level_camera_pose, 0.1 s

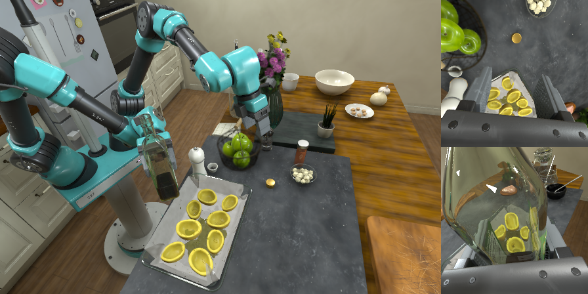R -188 459 447, 33 14 -93, -94 1 -33, 62. L 87 434 580, 25 96 -11, 52 -23 -82, 60. Camera 674, -3 66 75, 100 5 0
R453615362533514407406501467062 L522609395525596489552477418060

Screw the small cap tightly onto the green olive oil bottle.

R453615362533514407406501467052 L527620391519598493563482425060
